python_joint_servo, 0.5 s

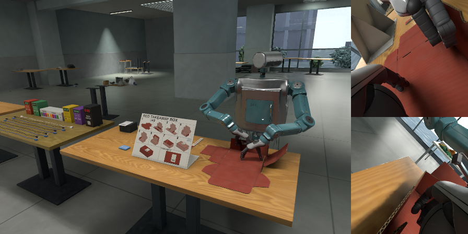R joints 62 29 -65 90 87 -63 -49, 472 -37 789, -1 9 -100, -8 99 9, 26, tips 18 18 106, 16 75 108, 6 43 74. L joints 60 17 -54 71 69 -62 -37, 570 41 764, 2 -1 -100, -32 95 -2, 96, tips 15 12 123, 21 -106 124, 5 -108 124. Torso joints 240. Base. Camera 1944 250 1451, -84 -46 -29, -47 88 -3
right.servo_j([1.076, 0.502, -1.128, 1.567, 1.519, -1.102, -0.858])
right.gripper.move(0.026)
right.move_thumb(0.018, 0.018, 0.106)
right.move_index(0.016, 0.075, 0.108)
right.move_middle(0.006, 0.043, 0.074)
left.servo_j([1.048, 0.305, -0.951, 1.235, 1.197, -1.075, -0.648])
left.gripper.move(0.096)
left.move_thumb(0.015, 0.012, 0.123)
left.move_index(0.021, -0.106, 0.124)
left.move_middle(0.005, -0.108, 0.124)
torso.move(0.240)
base.move(0.000, 0.000, 0.000)

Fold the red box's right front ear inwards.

right.servo_j([1.079, 0.533, -1.098, 1.561, 1.458, -1.048, -0.723])
right.move_thumb(0.018, 0.016, 0.104)
left.servo_j([1.051, 0.291, -0.966, 1.199, 1.188, -1.086, -0.652])
left.move_middle(0.004, -0.108, 0.125)
